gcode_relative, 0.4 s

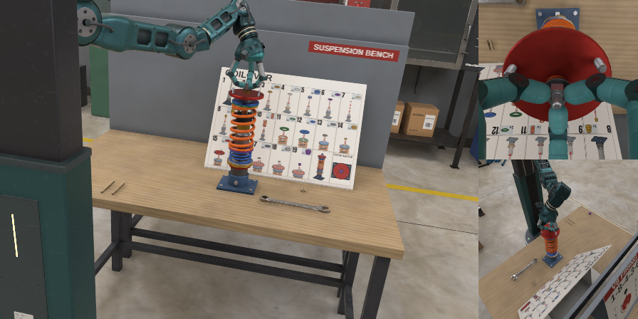R 566 -333 353, 0 0 -100, 52 86 0, 15, tips 0 -17 136, 13 8 136, -13 7 137. Base. Camera -887 -551 692, 92 14 -37, 18 -98 9

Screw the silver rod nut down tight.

G91 G1 X-0.4 Y0.6 Z-0.1 A0.2 B0.0 C40.3 S24.1
M100 (thumb) 0.0 -4.2 0.1
M100 (index) 1.3 1.2 0.0
M100 (middle) -3.1 1.6 0.1
